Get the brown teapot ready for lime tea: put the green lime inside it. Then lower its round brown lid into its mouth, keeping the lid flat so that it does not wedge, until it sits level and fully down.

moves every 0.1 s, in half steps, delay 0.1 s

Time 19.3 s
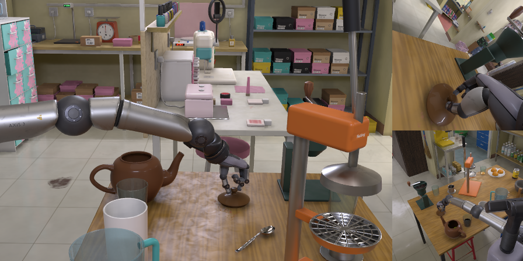C518 R527628520505600501591494541009t513524604i513553605m505536561r492534555e433571492

Rm500500497
Rr500500498
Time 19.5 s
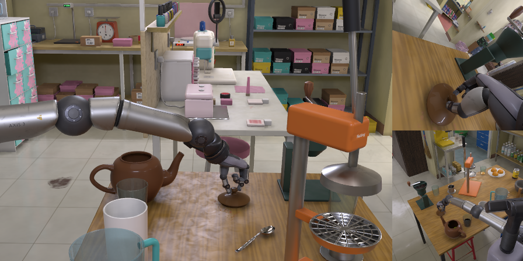C518 R527628520505600501591494541008t513524604i513553605m505536560r492534553e433571492

Ri501494499m500500497r500500498
Ri501494498r500500498
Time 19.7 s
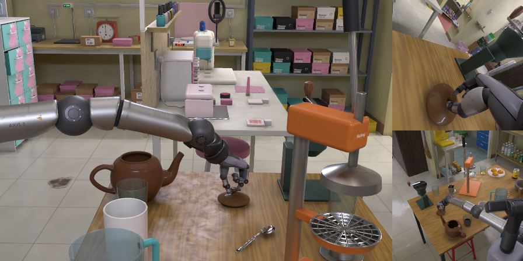C518 R527628520505600501591494541008t512524604i513553605m505537558r492534552e433571492

hold
R497496499t501506498m500501498r500501498
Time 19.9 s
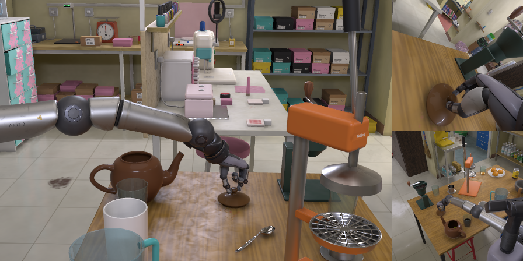C518 R527628520505600501591494541008t512524604i513552605m505537556r492534551e433571492

R497478499500498500500
R497454499
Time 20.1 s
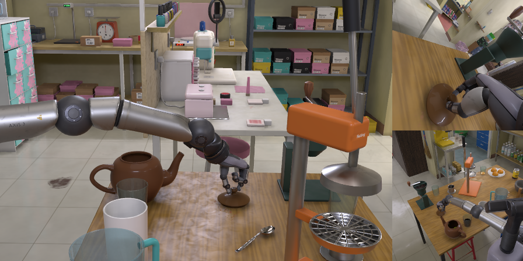C518 R527628520505600501591495541008t512524604i513552605m505537555r492535550e433570492

R496420502502496499500
R494394501501494497500
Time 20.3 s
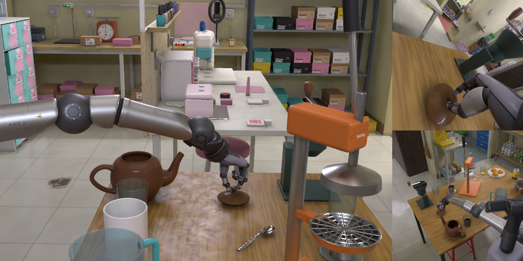C518 R527624520505600502591495542008t512524604i513552605m505538555r492535549e432567492

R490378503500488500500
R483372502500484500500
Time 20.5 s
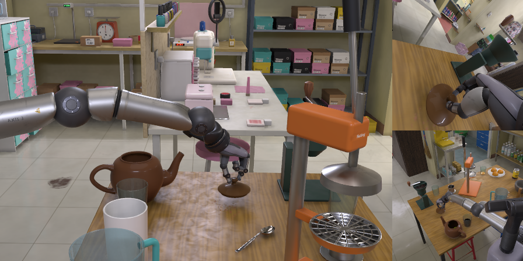C518 R526615520506600502590494544008t513524604i513552605m505538555r492535549e431562492

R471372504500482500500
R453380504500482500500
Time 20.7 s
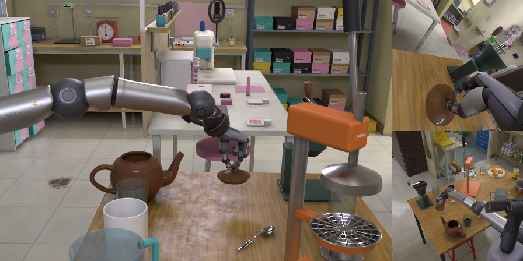C518 R525605520506600502588494548008t513524604i513552605m505538555r492535549e430557492

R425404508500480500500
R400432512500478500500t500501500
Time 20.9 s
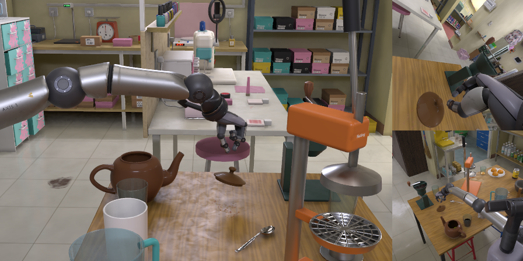C518 R522595521506600503585494552001t513529603i514548603m505537555r492535549e426547493

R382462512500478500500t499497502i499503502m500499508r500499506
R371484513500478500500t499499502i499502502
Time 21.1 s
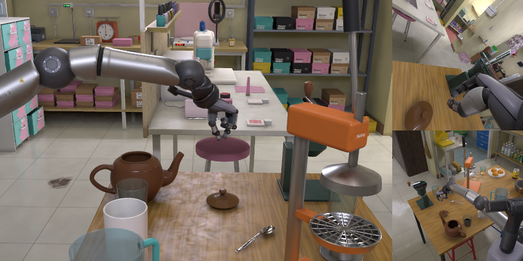C518 R514590521506600503581493558000t513530603i514547603m505537555r492535549e418536494

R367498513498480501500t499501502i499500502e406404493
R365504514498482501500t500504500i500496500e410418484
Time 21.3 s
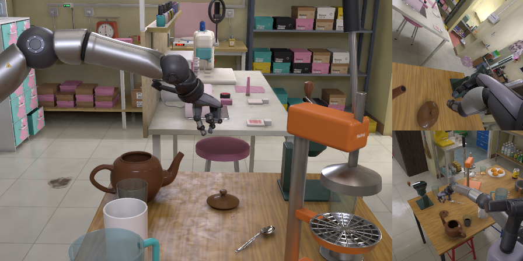C518 R503588522506600504578493562003t513528604i513550605m505536562r492534554e410528494

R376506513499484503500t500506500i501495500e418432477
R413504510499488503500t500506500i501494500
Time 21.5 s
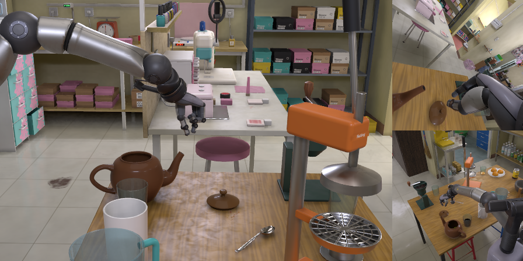C518 R492589523506600503575493566000t513530605i513547606m505536563r492534555e403521492

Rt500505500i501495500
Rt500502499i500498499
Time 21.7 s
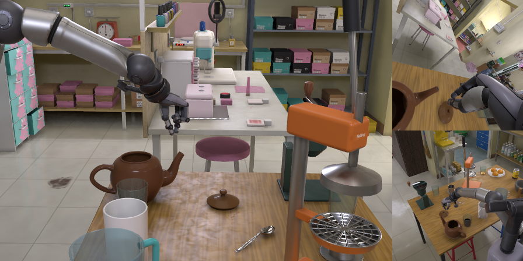C518 R485589524506600504572493569000t513533605i514545606m505536563r492534555e400519491

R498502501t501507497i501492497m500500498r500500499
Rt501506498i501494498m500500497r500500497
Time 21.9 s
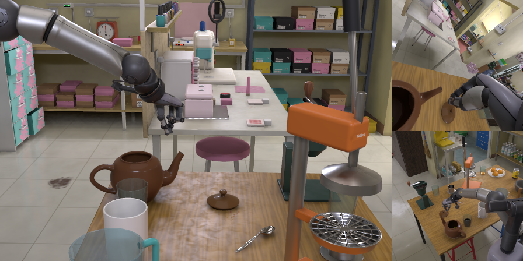C518 R484589524505600503572494569000t512533605i514543605m505536563r492534555e400519491

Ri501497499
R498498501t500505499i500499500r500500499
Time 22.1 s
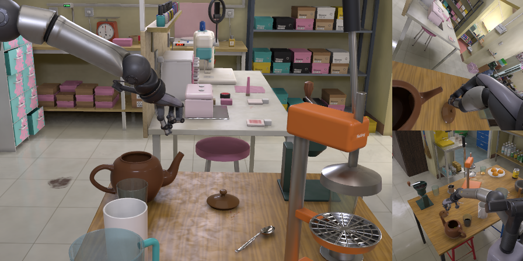C518 R484589524505600503572494569000t512533605i514541605m505537560r492534553e400519491

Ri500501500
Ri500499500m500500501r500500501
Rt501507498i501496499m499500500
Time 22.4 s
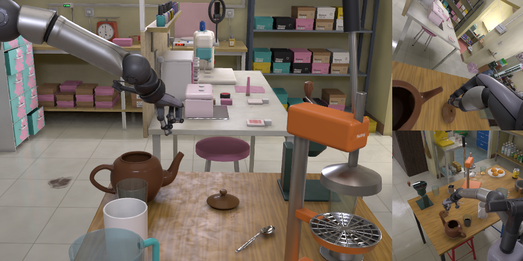C518 R484589524505600503572494569000t512534605i514543605m505536560r492534553e400519491

Rm500500499r500500499
R504500500t501506498
R524502494t500498499i499503500m501500500r500500499
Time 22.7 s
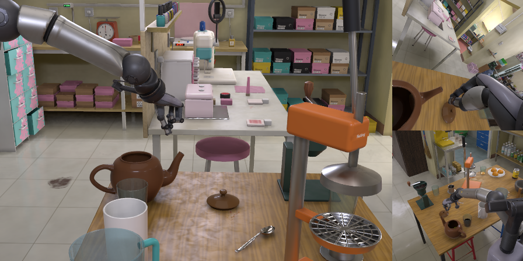C518 R484589524505600503572494569000t512534605i515543605m505536559r492534553e400519491

R551506489500502500500t500486500i498516501m500500502r500500502
R583512482498504501500t500479500i498523501m500500503r500500503
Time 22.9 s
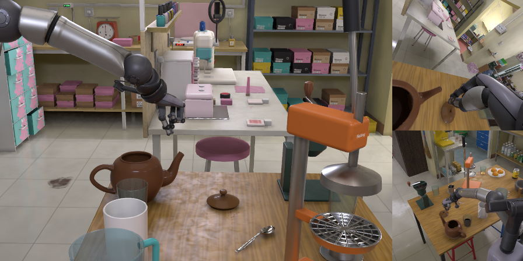C518 R487590523505600503572494569000t512531604i514546606m506536560r492534553e402521491

R607522476499506503500i499520499
R618538475497508504500
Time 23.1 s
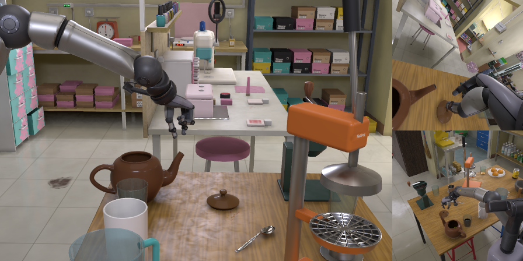C518 R495591522504600503573495568019t512517605i513562607m505536562r492534555e409526492

R615556474497508504500e600604488
R602580479496510502500i500501500
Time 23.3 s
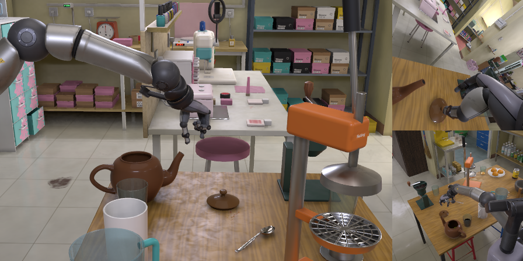C518 R505595520502600502575497567025t512514605i513565605m505536562r492534555e417534492

R585598481496510502500
R562614485498510501500t501501500i500499500
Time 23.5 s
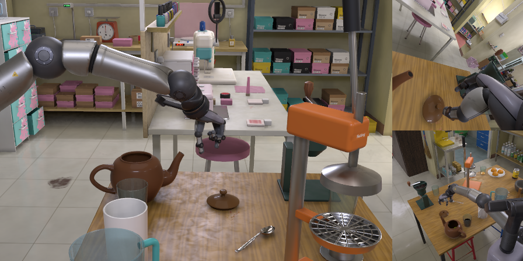C518 R513603518501600501576498564026t512513605i513566606m505536562r492534555e424543491

R541616492498510501500
R525600496498508501500
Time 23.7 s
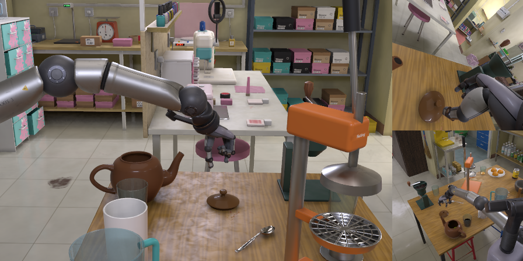C518 R518613517501600501578499562025t513514605i513565605m505536562r492534555e429552490

R514576497498506501500
R506544499
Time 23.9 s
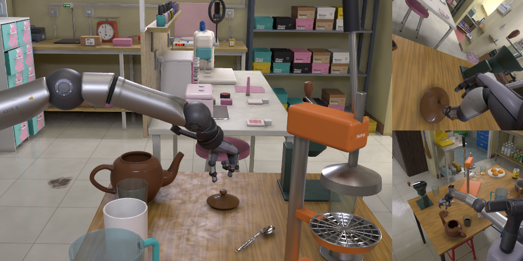C518 R519620517500600500579500561024t513514605i513565605m505536562r492534555e431558491

hold
hold
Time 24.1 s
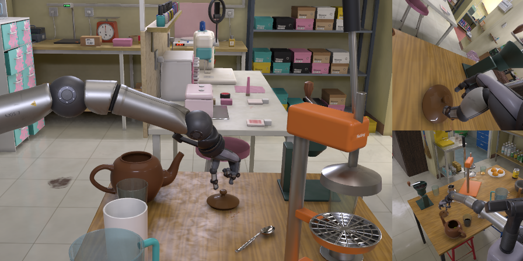C518 R520623516500600500580500560024t513514605i513565605m505536562r492534555e431560490

hold
R498500501t500501500i500499500
R496510502t500505500i500495500
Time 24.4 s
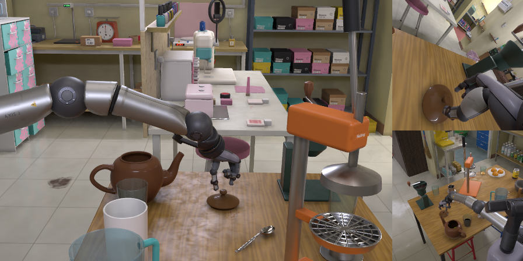C518 R520623516500600500580500560024t513514605i513565605m505536562r492534555e431560490

R497520504
R497528504t500505500i500495500
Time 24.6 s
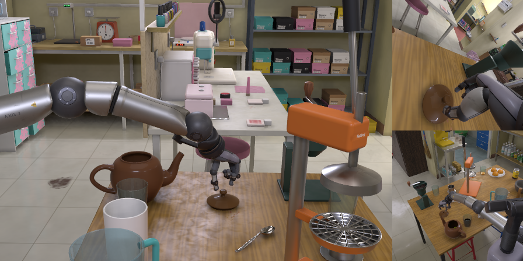C518 R519624516500600500580500560021t513516605i513562605m505536562r492534555e431561491

R497528504t500504499i500496499
R498520501t500501500i500498500
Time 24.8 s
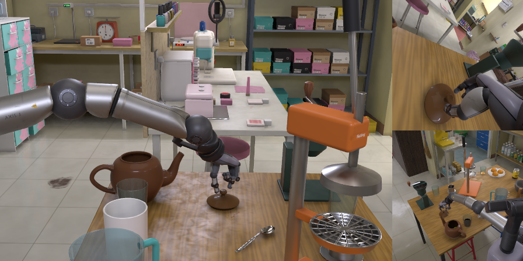C518 R519626517500600500580500560017t513519605i513560605m505536562r492534555e432562491

Rt500503499i500496499
Rt500498500i500501500
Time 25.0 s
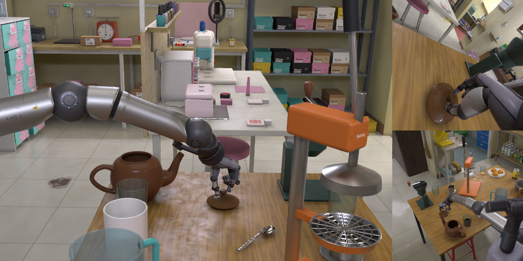C518 R519628517500600500580500560015t513520604i513558605m506536562r492534555e432563491

Rt499500500
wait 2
Rt500504500i499497500
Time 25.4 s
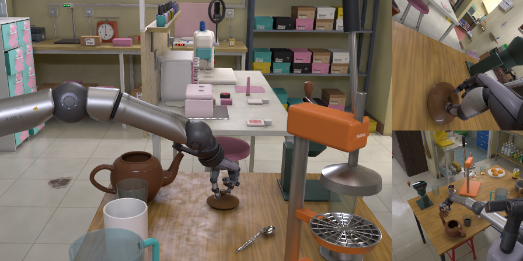C518 R519628517500600500580500560015t512520604i513559605m506536562r492534555e432563491

hold
Rt500504500
Rt500503500i500496500
